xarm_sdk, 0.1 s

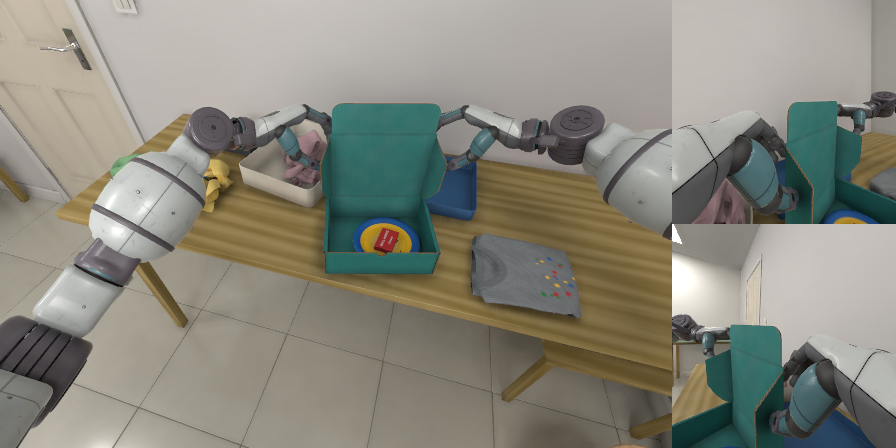R 809 -288 1026, 12 69 -72, 81 35 47, 52, tips 20 22 153, 30 94 155, 6 95 154. L 833 -33 1027, -1 -70 -71, -73 49 -48, 53, tips 20 -21 153, 30 -94 155, 5 -95 154. Base. Head -5 46. Camera 199 -6 1437, 70 -6 -72, -8 -100 0
right.set_servo_cartesian([808.9, -288.1, 1026.5, 146.6, -30.8, 131.9])
right.set_gripper_position(373)
right.move_thumb(20.4, 21.5, 153.2)
right.move_index(30.1, 93.6, 154.6)
right.move_middle(5.7, 94.7, 154.3)
left.set_servo_cartesian([832.9, -33.5, 1026.7, -146.2, -31.0, -143.0])
left.set_gripper_position(380)
left.move_thumb(20.4, -20.9, 153.3)
left.move_index(29.9, -94.1, 154.9)
left.move_middle(5.4, -94.8, 154.5)
base.move(0.0, 0.0, 0.0)
head.move(-4.7, 45.7)

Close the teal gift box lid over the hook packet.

right.set_servo_cartesian([796.5, -273.2, 1021.0, 144.7, -29.4, 132.8])
right.move_thumb(21.4, 22.5, 153.0)
right.move_index(30.6, 94.1, 154.6)
right.move_middle(5.7, 95.2, 154.4)
left.set_servo_cartesian([817.7, -45.9, 1020.8, -144.6, -29.6, -143.8])
left.set_gripper_position(376)
left.move_thumb(21.3, -20.5, 153.4)
left.move_index(30.0, -93.3, 154.4)
left.move_middle(5.8, -94.7, 154.2)
base.move(0.2, 0.1, 0.0)
head.move(-4.5, 45.8)
